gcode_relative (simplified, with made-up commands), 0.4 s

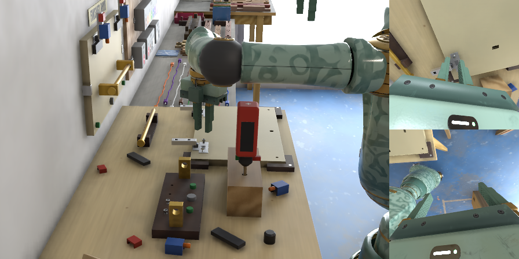R 438 -344 281, -1 1 -100, 57 -82 -1, 110. L 525 157 68, 0 0 -100, -100 9 0, 21. Base. Camera -78 1306 593, 44 -81 -38, -88 -48 0

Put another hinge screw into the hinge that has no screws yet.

T2 G91 G1 X-0.5 Y0.2 Z1.7
M100 (base) 0.4 -0.6 0.0
